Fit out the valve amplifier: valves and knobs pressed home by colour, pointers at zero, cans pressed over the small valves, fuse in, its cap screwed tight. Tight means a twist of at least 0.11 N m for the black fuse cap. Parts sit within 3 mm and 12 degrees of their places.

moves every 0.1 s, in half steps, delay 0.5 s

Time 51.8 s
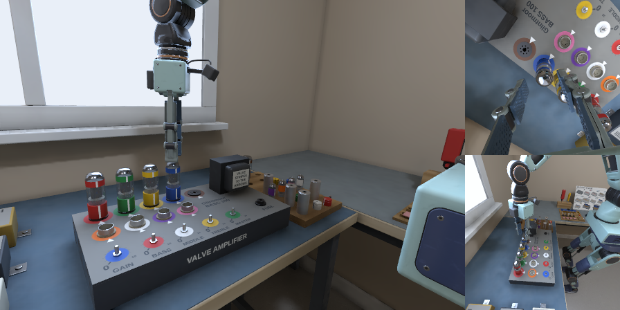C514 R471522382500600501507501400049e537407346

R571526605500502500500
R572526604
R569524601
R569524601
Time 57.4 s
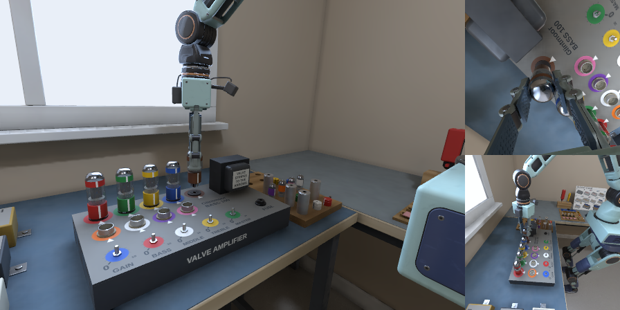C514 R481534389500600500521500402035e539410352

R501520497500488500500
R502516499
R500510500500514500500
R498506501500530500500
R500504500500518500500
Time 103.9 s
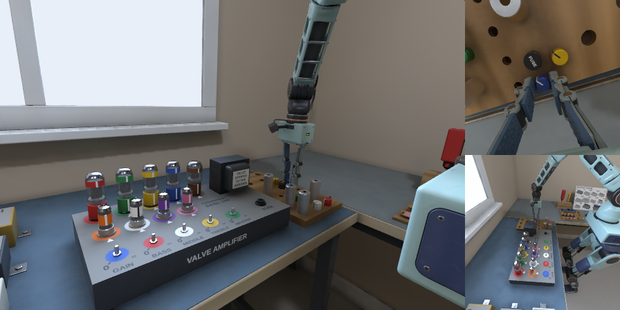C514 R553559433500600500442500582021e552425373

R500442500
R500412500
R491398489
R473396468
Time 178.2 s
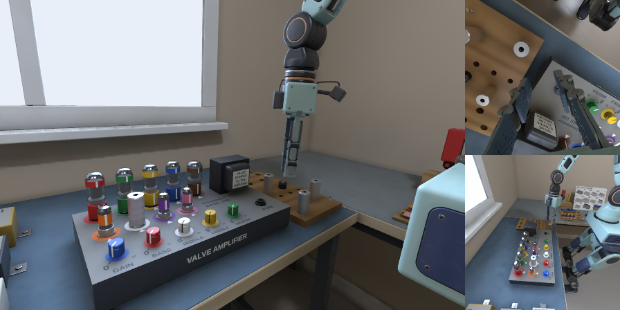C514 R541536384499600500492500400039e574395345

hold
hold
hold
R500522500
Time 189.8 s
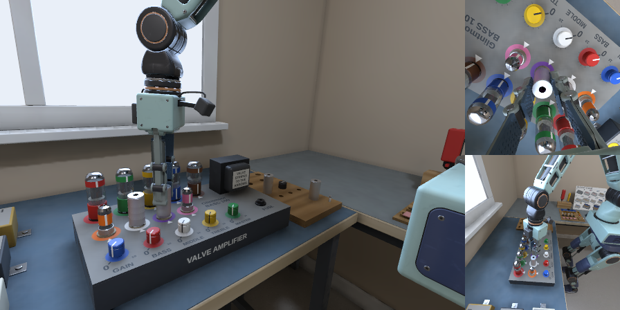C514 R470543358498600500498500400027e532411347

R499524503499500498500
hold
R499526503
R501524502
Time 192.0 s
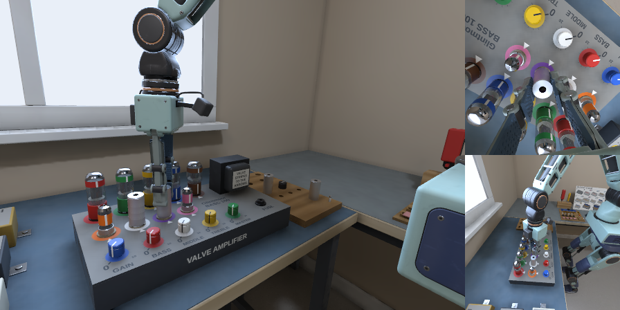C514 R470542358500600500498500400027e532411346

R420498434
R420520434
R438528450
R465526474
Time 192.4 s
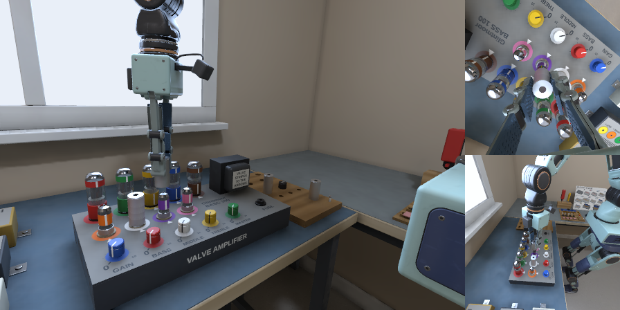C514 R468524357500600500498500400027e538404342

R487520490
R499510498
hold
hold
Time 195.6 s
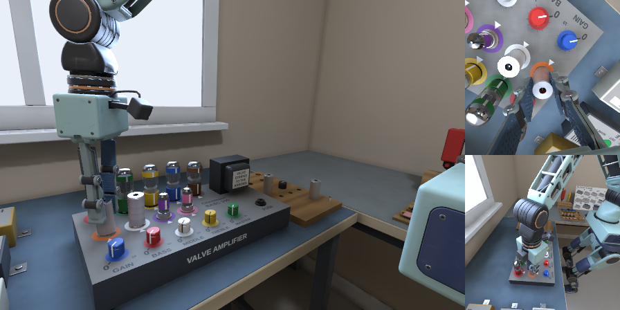C514 R449544343500600500499500400027e518420340

R501508502
R501506502
hold
hold
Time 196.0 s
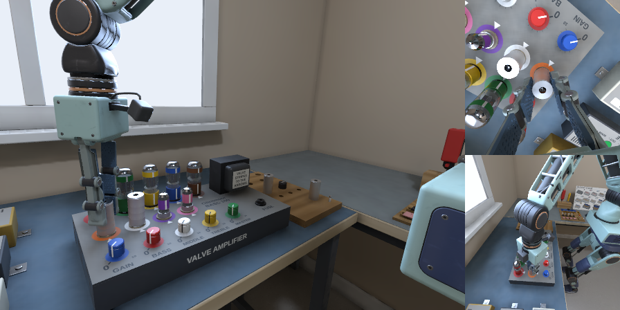C514 R449545342500600500499500400027e517420340

R501500502
R501496502
hold
hold
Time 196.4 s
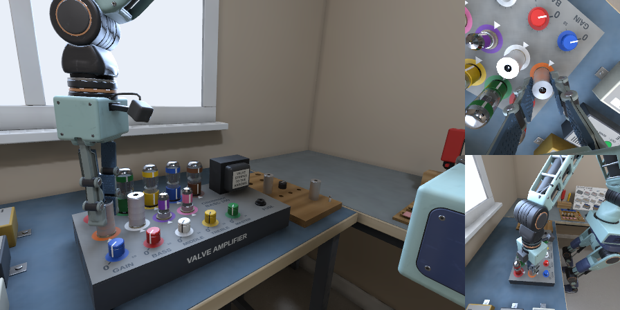C514 R449545342500600500499500400027e518420340

R501496502500500500512
hold
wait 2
R499490498
R501470497
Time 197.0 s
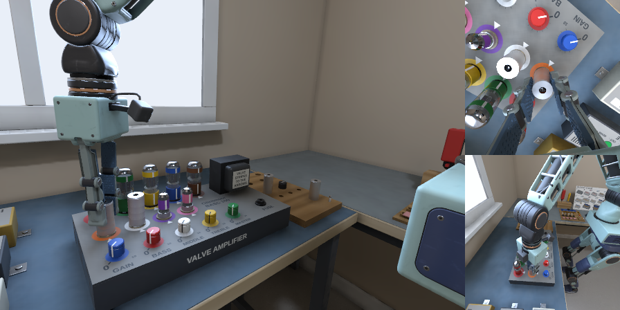C514 R449545342500600500499500400027e518420340

R500440500
R500410500
R508394509
R525394522
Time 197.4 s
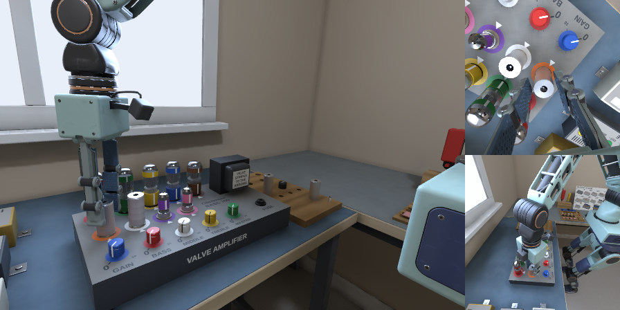C514 R449544343500600500499500400039e518420340

R549418544e562458508
R571452565
R586482581
R592504585
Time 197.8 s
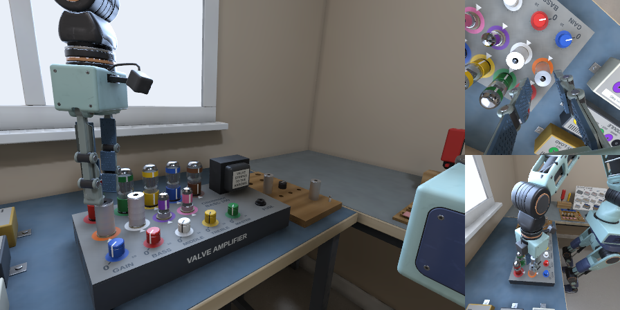C514 R449532343500600500499500400039e523414338

R591516585
R591520587
R592520585
R592520585
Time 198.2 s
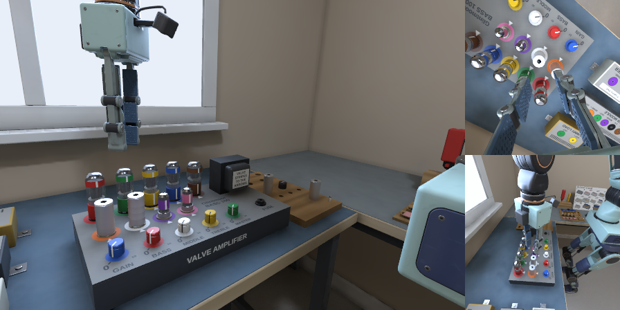C514 R459514352499600501498501400039e536404339

R591520585
R591520585
R592520585
R592520585
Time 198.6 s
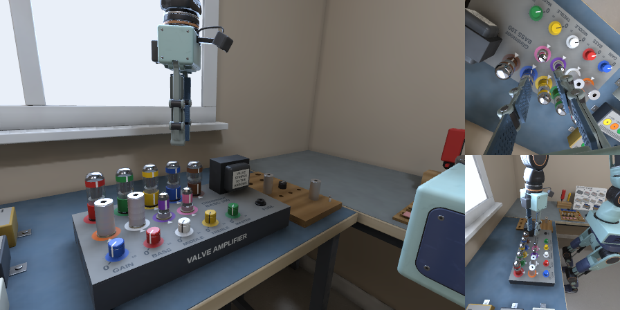C514 R479516370500600500498500400039e549399343

R592520585
R590522584
R584532580
R574550566e531532548
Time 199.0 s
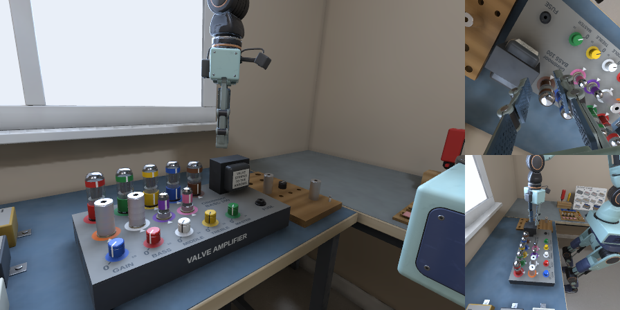C514 R499520388500600500498500400039e558399348

R551564548
R525570524
R504558505
R497536499
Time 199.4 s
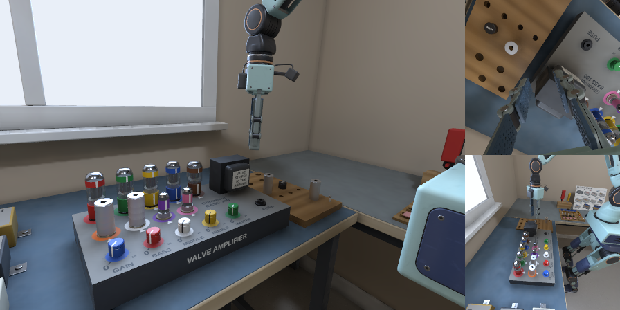C514 R520525407500600499498499400039e567402355

R497516499
R500506500
hold
hold
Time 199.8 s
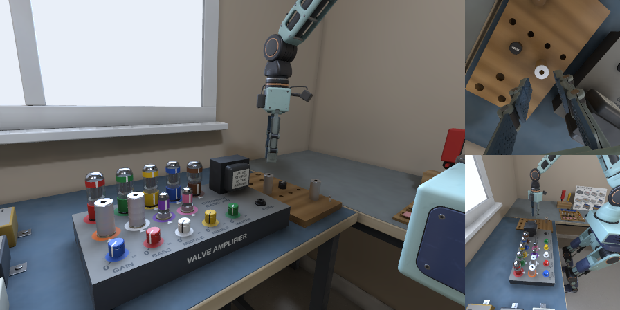C514 R532538417500600499499499400039e571410365

R500520500
R503542501
R501548502
R498540501
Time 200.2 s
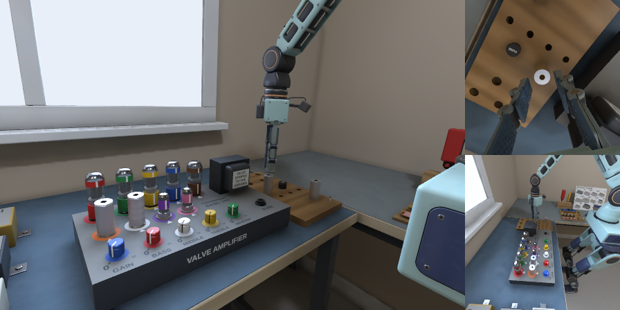C514 R531543417500600500499500400039e570412367

R499526498
R500514500501500502475
R502506499
hold
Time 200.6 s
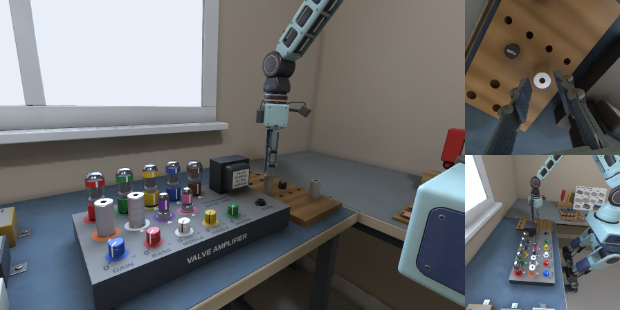C514 R532547417500600500499500400039e569414369

hold
hold
hold
R500498500
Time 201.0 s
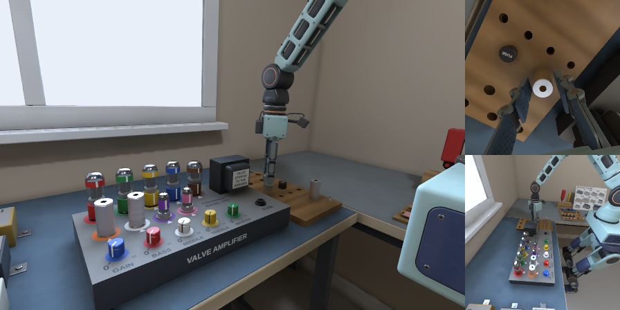C514 R532554417500600500499500400039e568418372

R500482500
R500460500
R500430500
R497406497
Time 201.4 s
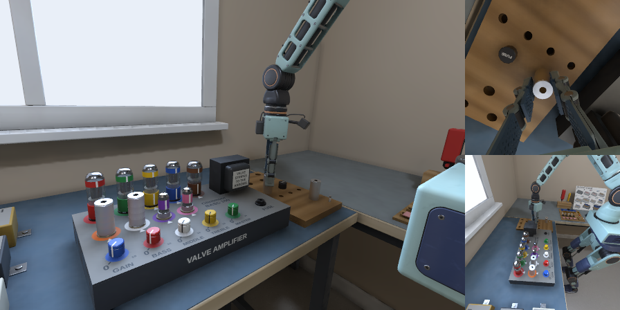C514 R532554417499600500499500400027e568418372

R486392487499500498500
R473398472
R448420450
R429444430
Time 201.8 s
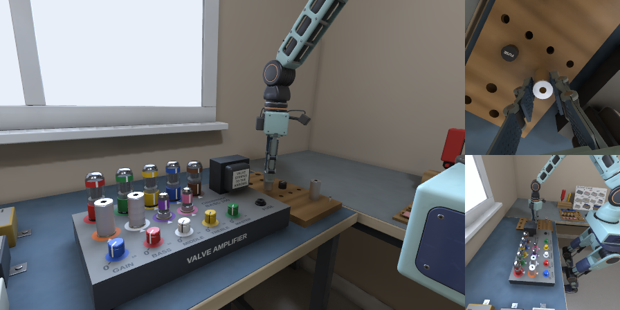C514 R532550417499600500499500400027e569415370

R418468420
R415484417
R414496415
R413498417
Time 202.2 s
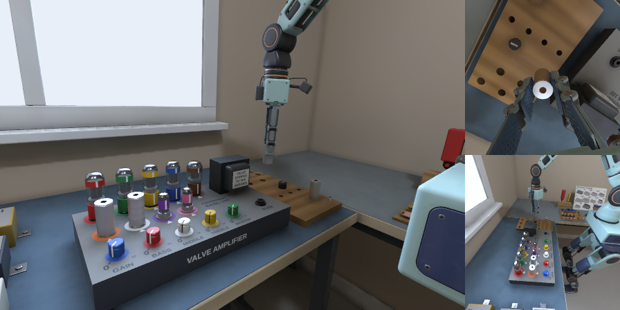C514 R529528414500600501498501400027e571404359

R413500417
R415500417
R415504417e459510491
R422512424
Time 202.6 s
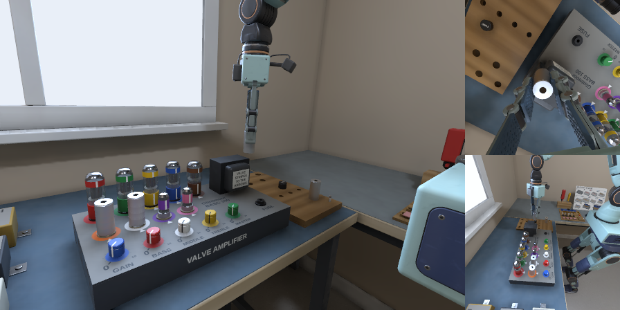C514 R512519398500600501498501400027e564399349

R444530445
R466542467
R486536487
R497522497
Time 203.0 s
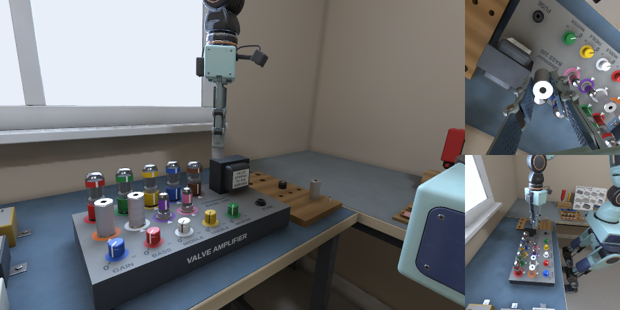C514 R490519378500600501498501400027e552399344

hold
hold
hold
R504504498
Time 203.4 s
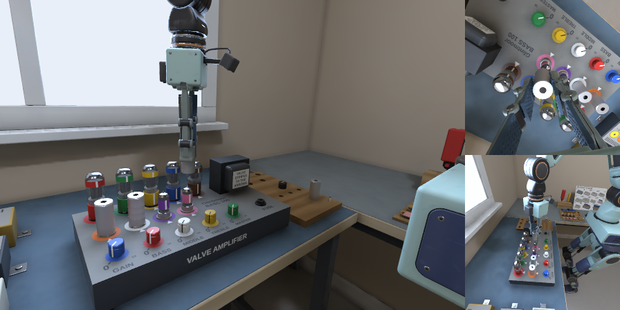C514 R479526367500600500498500400027e545403345

R506508498
R506516498
R503522497
R501530497500502500500
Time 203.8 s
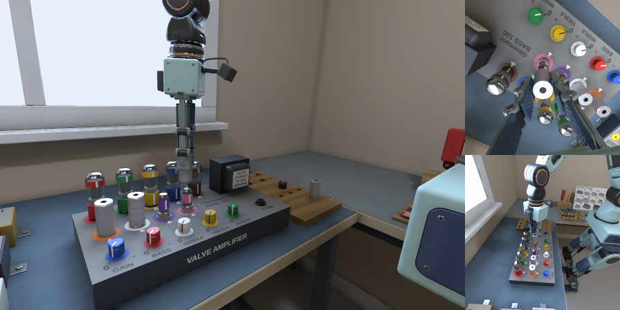C514 R479528367500600500498500400027e544403346

R502536499501504502500
R503540501500506504500
R504540500500508504500
R503532501500508504500
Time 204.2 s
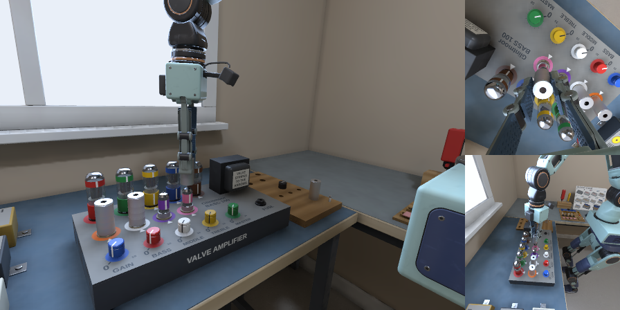C514 R480530367500600500498500400027e544403346

R500518500
R500508500501488502500
R497506499500476500500
R496508500500494500500
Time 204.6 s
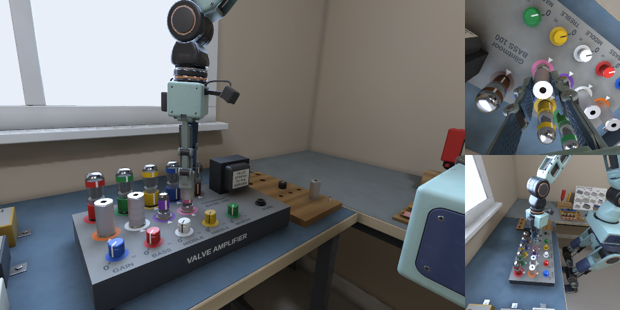C514 R481539366498600500495500400027e541406348

R496508500500516500500
R496508500500504500500
R498506501502482499500
R498500501502490499500
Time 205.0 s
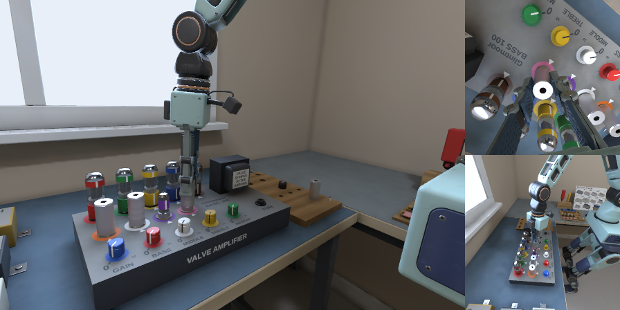C514 R481541366496600500501500400027e541408350

R501502502501506497500
R501502502499508498500
hold
hold
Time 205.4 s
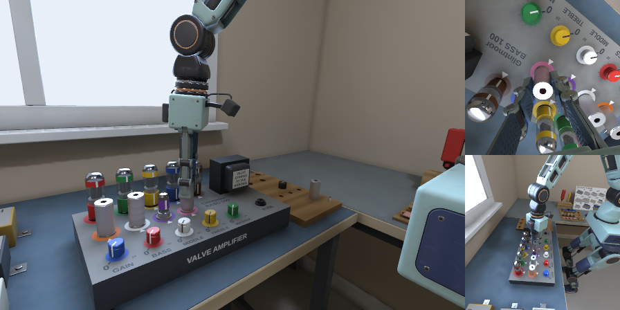C514 R480543366497600500499500400027e540408350

R500508500501500497500
R502516499500500496500
R502520499
R503524501
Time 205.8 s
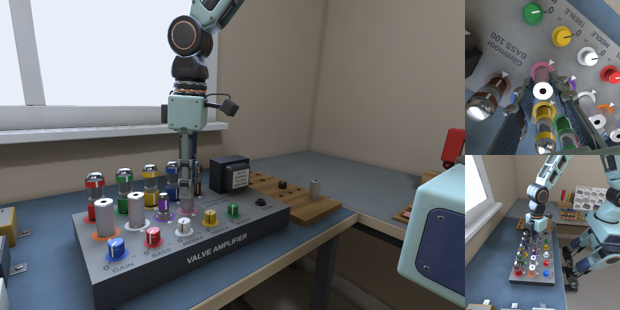C514 R480543366498600500499500400027e539409350

R503526501
R501528502
hold
R501520502
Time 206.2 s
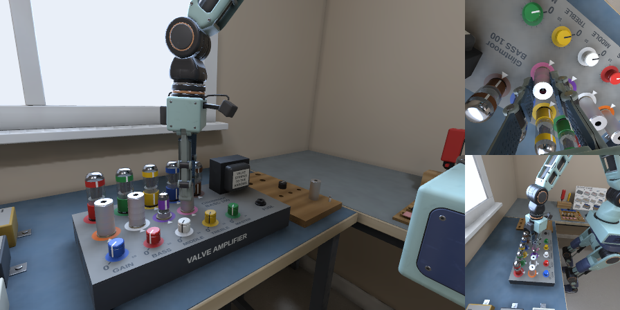C514 R480544366499600500499500400027e538410350

R501512502
R501506502
R501504502
hold
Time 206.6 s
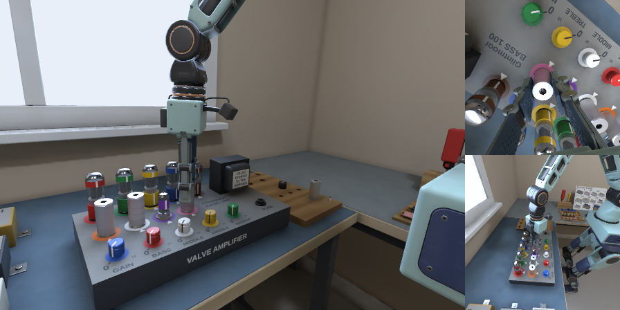C514 R480545366499600500499500400027e537410351

hold
R501500502
R501496502
R501494502
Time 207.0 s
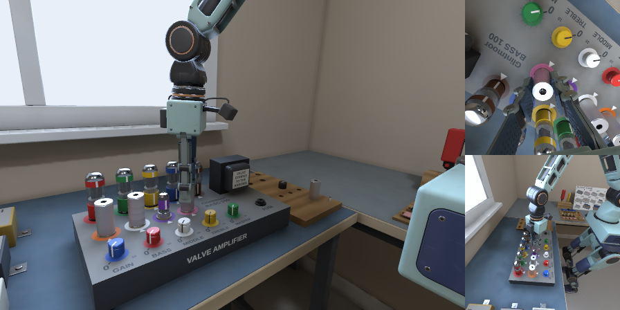C514 R480545366499600500499500400027e537410350

hold
hold
R501494502500502500512
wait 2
R502500499499500498500
hold
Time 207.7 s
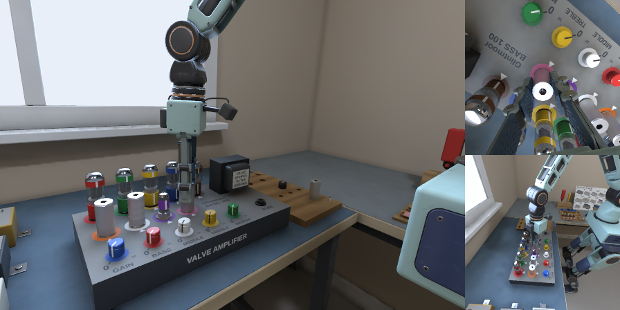C514 R480545366500600500499500400027e538410350

hold
R500490500
R500468500
R500438500
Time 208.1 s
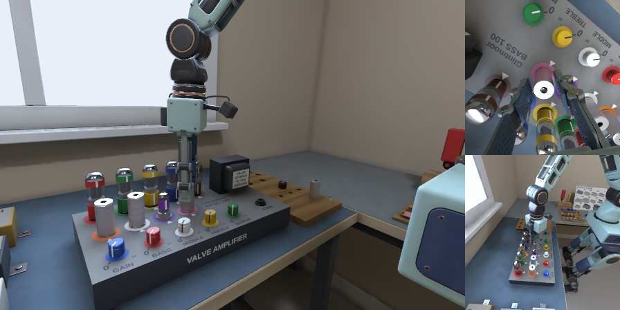C514 R480544367499600500498500400039e538410350

R499408498
R512394503
R533396516
R564424534500498500500
